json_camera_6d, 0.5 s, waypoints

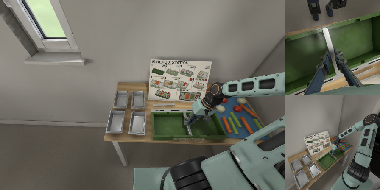R 278 163 724, -23 65 72, -97 -15 -18, 15. Base. Camera 1577, 0 -67 -74
{"arm": {"position": [0.278, 0.163, 0.724], "rotation": [0.005, 0.743, -0.669, -0.972, -0.153, -0.177], "gripper": 0.015}, "base": [0.000, 0.000, 0.000]}

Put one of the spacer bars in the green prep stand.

{"arm": {"position": [0.275, 0.171, 0.730], "rotation": [0.010, 0.741, -0.671, -1.000, -0.011, -0.026], "gripper": 0.000}, "base": [0.000, 0.000, 0.000]}
